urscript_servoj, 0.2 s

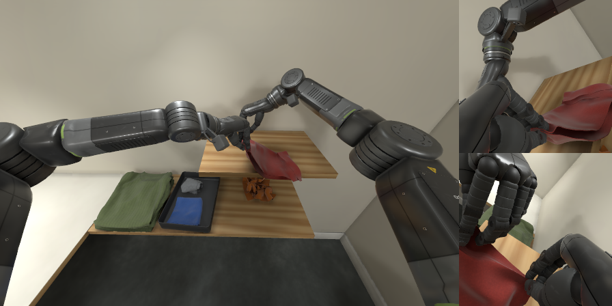R joints 100 19 -84 43 131 -78 -60, 600 -65 431, 2 19 -98, 10 98 19, 0, tips 17 45 123, 21 58 126, 4 53 124, -13 49 121, -28 51 109. L joints 104 33 -91 107 67 -36 40, 497 -49 440, 29 -35 -89, -55 70 -46, 0, tips 14 -40 125, 24 -50 125, 4 -51 126, -12 -47 122, -27 -49 110. Torso joints 398. Base. Head 0 35. Camera 82 0 707, 81 0 -58, 0 -100 0
servoj([1.7450, 0.3262, -1.4733, 0.7434, 2.2935, -1.3546, -1.0439]) # right
rq_move(255) # right
set_thumb([0.017, 0.045, 0.123]) # right
set_index([0.021, 0.058, 0.126]) # right
set_middle([0.004, 0.053, 0.124]) # right
set_ring([-0.013, 0.049, 0.121]) # right
set_little([-0.028, 0.051, 0.109]) # right
servoj([1.8148, 0.5816, -1.5916, 1.8624, 1.1688, -0.6270, 0.7017]) # left
rq_move(255) # left
set_thumb([0.014, -0.040, 0.125]) # left
set_index([0.024, -0.050, 0.125]) # left
set_middle([0.004, -0.051, 0.126]) # left
set_ring([-0.012, -0.047, 0.122]) # left
set_little([-0.027, -0.049, 0.110]) # left
set_torso([0.398])
set_base([0.000, 0.000, 0.0000])
set_head([0.0011, 0.6180])

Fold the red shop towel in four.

servoj([1.7690, 0.3441, -1.4413, 0.7515, 2.3088, -1.3290, -0.9948]) # right
set_thumb([0.017, 0.059, 0.116]) # right
set_index([0.020, 0.045, 0.121]) # right
set_middle([0.005, 0.049, 0.122]) # right
servoj([1.8896, 0.5478, -1.5811, 1.7589, 1.4647, -0.6485, 0.4501]) # left
set_thumb([0.018, -0.063, 0.116]) # left
set_index([0.020, -0.037, 0.120]) # left
set_middle([0.005, -0.044, 0.123]) # left
set_little([-0.027, -0.050, 0.110]) # left
set_base([0.000, 0.000, -0.0002])
